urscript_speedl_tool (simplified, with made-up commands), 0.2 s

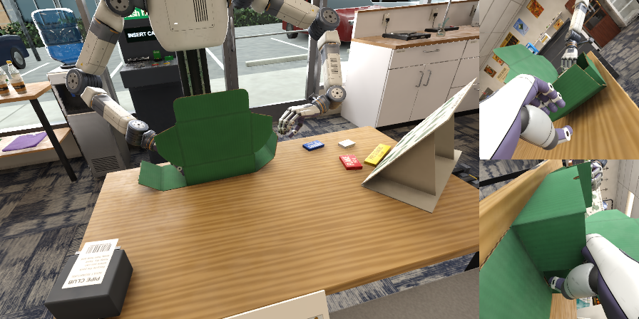R -230 501 755, 35 74 -58, 93 -24 27, 0, tips 15 38 125, 21 50 125, 4 54 125, -13 55 122, -28 59 109. L 147 438 885, -50 82 -27, 80 56 20, 31, tips 15 -24 124, 21 -70 125, 3 -70 125, -12 -70 122, -28 -73 109. Base. Camera 528, -4 53 85, 100 7 0

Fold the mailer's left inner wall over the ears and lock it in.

right: speedl(in_tool([0.000, 0.000, 0.000, 0.00, 0.00, 0.00]), a=5)
right: rq_move(255)
right: set_thumb([0.000, 0.000, 0.000])
right: set_index([0.001, -0.005, -0.003])
right: set_middle([0.000, 0.000, 0.000])
right: set_ring([0.000, 0.000, 0.000])
right: set_little([0.000, 0.000, 0.000])
left: speedl(in_tool([0.011, 0.042, 0.056, 0.26, 0.09, -0.05]), a=5)
left: rq_move(173)
left: set_thumb([0.000, 0.000, 0.000])
left: set_index([0.000, 0.000, 0.000])
left: set_middle([0.000, 0.000, 0.000])
left: set_ring([0.000, 0.000, 0.000])
left: set_little([0.000, 0.000, 0.000])
set_base([0.000, 0.000, 0.00])
